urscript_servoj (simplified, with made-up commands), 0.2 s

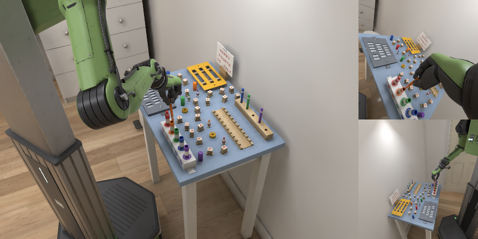R joints -50 38 130 -41 37, 242 -270 201, 3 -3 -100, 100 1 3, 1, tips 16 38 125, 24 56 126, 6 53 125, -10 41 61. Torso joints 927. Base. Camera -436 -815 927, 58 44 -69, 57 -82 -4
servoj([-0.8745, 0.6630, 2.2632, -0.7150, 0.6396])
rq_move(252)
set_thumb([0.016, 0.038, 0.125])
set_index([0.024, 0.056, 0.126])
set_middle([0.006, 0.053, 0.125])
set_ring([-0.010, 0.041, 0.061])
set_torso([0.927])
set_base([0.000, 0.000, 0.0000])

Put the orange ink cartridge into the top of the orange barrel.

servoj([-0.8683, 0.6577, 2.2633, -0.7371, 0.6734])
rq_move(254)
set_thumb([0.016, 0.043, 0.123])
set_index([0.023, 0.053, 0.125])
set_middle([0.006, 0.052, 0.125])
set_base([0.000, 0.000, 0.0003])
